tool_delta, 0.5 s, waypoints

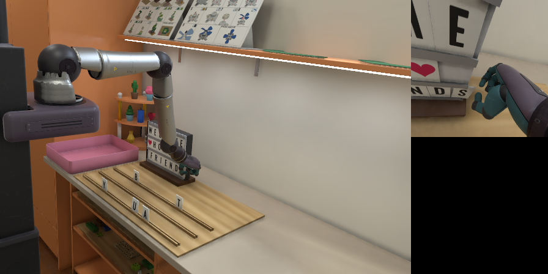R -25 627 1508, -5 94 34, 92 -9 38, 6, tips 18 32 106, 18 62 108, 6 43 74, -10 41 66, -21 39 59. Base. Camera 696, 2 28 96, 100 -8 0

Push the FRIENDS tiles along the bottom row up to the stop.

R525491512499501505501t500500500i500500500m500500500r500500499l500499500 B500499500
